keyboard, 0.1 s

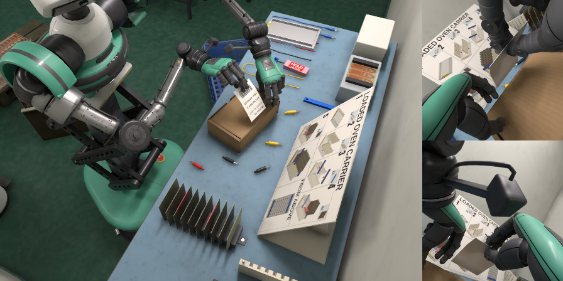R 75 785 743, 63 56 -53, 43 -83 -36, 0, tips 15 39 124, 24 50 125, 7 50 125, -10 42 56, -22 42 51. L 160 871 769, 9 96 -25, -34 26 90, 35, tips 16 -23 124, 24 -73 126, 7 -73 125, -10 -41 66, -21 -40 60. Base. Camera 961, -2 82 57, 100 3 0

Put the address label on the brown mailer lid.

R> r1 L> z16 thumb -1 2 0
